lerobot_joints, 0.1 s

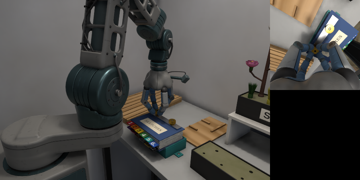R joints 27 -46 9 127 0 44 -144, 492 22 110, 0 0 -100, -96 29 0, 19, tips 0 -18 157, 19 0 157, 0 20 157, -19 0 157. Torso joints 586. Base. Camera 5 -503 471, 55 75 -37, 80 -60 -2
{"j1.pos": 27.5, "j2.pos": -46.3, "j3.pos": 8.7, "j4.pos": 126.9, "j5.pos": -0.3, "j6.pos": 44.4, "j7.pos": -144.0, "grip.pos": 12, "thumb_x.pos": 0.0, "thumb_y.pos": -18.1, "thumb_z.pos": 157.2, "index_x.pos": 18.8, "index_y.pos": 0.0, "index_z.pos": 157.0, "middle_x.pos": 0.0, "middle_y.pos": 19.6, "middle_z.pos": 156.7, "ring_x.pos": -18.8, "ring_y.pos": 0.0, "ring_z.pos": 157.1, "t1.pos": 585.7, "forward.pos": 0.0, "left.pos": 0.0, "turn_left.pos": 0.0}

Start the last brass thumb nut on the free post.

{"j1.pos": 27.5, "j2.pos": -46.3, "j3.pos": 9.3, "j4.pos": 127.2, "j5.pos": -0.4, "j6.pos": 43.5, "j7.pos": -144.0, "grip.pos": 2, "thumb_x.pos": 0.0, "thumb_y.pos": -4.8, "thumb_z.pos": 150.8, "index_x.pos": -3.2, "index_y.pos": 2.0, "index_z.pos": 145.0, "middle_x.pos": 0.0, "middle_y.pos": -2.2, "middle_z.pos": 144.6, "ring_x.pos": 3.2, "ring_y.pos": 2.0, "ring_z.pos": 145.1, "t1.pos": 585.7, "forward.pos": 0.0, "left.pos": 0.0, "turn_left.pos": 0.0}
